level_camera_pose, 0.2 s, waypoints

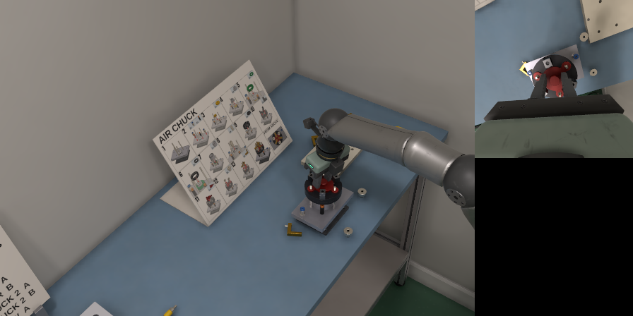R 123 1116 1040, -11 98 14, 81 0 59, 29. Base. Camera 1256, -6 70 71, 100 9 0
R531779510489598514581500559029 B500500500

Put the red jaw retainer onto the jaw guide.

R531774510490598514581500559029
